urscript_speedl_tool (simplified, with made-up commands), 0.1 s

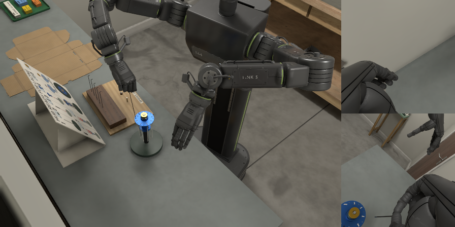R -140 825 813, 0 100 1, 62 1 -79, 0, tips 14 33 91, 16 43 92, 6 38 52, -9 35 47, -18 35 43. L 45 808 612, 0 100 0, 60 0 80, 81, tips 13 10 103, 18 -89 104, 3 -90 105, -11 -90 102, -24 -88 86. Base. Camera 1155, 0 76 65, 100 0 0

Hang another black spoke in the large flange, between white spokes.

right: speedl(in_tool([-0.003, 0.031, 0.082, 0.01, 0.01, -0.07]), a=5)
right: rq_move(255)
right: set_thumb([0.000, 0.000, 0.000])
right: set_index([0.000, 0.000, 0.000])
right: set_middle([0.000, 0.000, 0.000])
right: set_ring([0.000, 0.000, 0.000])
right: set_little([0.000, 0.000, 0.000])
left: speedl(in_tool([-0.007, -0.001, 0.001, 0.00, 0.00, 0.00]), a=5)
left: rq_move(0)
left: set_thumb([0.000, 0.000, 0.000])
left: set_index([0.000, 0.000, 0.000])
left: set_middle([0.000, 0.000, 0.000])
left: set_ring([0.000, 0.000, 0.000])
left: set_little([0.000, 0.000, 0.000])
set_base([0.000, 0.000, 0.00])
